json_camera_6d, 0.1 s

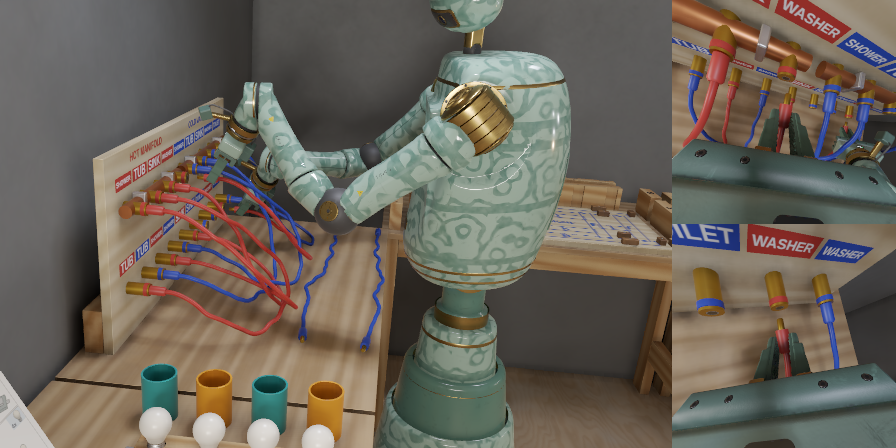R -257 -44 1808, -52 55 66, 13 -71 69, 15. L -270 -109 1463, -53 68 50, 10 -53 84, 15. Base. Camera 1460, 6 -95 -32
{"right": {"position": [-0.257, -0.044, 1.808], "rotation": [-0.847, -0.441, -0.296, 0.126, -0.709, 0.694], "gripper": 0.015}, "left": {"position": [-0.270, -0.109, 1.463], "rotation": [-0.840, -0.499, -0.211, 0.105, -0.531, 0.841], "gripper": 0.015}, "base": [0.000, 0.000, 0.000]}

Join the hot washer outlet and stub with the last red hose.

{"right": {"position": [-0.257, -0.043, 1.810], "rotation": [-0.848, -0.440, -0.296, 0.126, -0.709, 0.694], "gripper": 0.000}, "left": {"position": [-0.273, -0.107, 1.464], "rotation": [-0.842, -0.495, -0.214, 0.104, -0.539, 0.836], "gripper": 0.000}, "base": [0.000, 0.000, 0.000]}
